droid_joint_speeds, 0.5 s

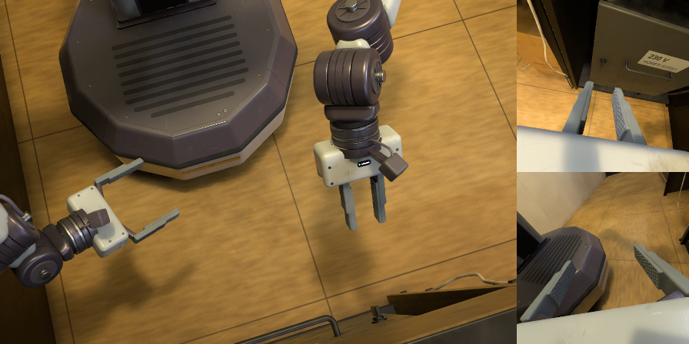R joints 45 25 -119 42 -7 68 -156, 357 -108 371, -33 87 -37, 94 35 -1, 104. L joints 5 31 -33 112 6 -60 -143, 537 198 522, 74 -2 -67, -3 -100 0, 32. Torso joints 468. Camera 603 13 1276, -24 7 -97, 29 96 0

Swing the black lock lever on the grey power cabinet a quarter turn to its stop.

[0.00, 0.00, -0.03, 0.00, 0.06, 0.00, 0.05, 0.00, 0.00, 0.00, 0.00, 0.00, 0.00, 0.00, 0.00, 0.69, -0.091]
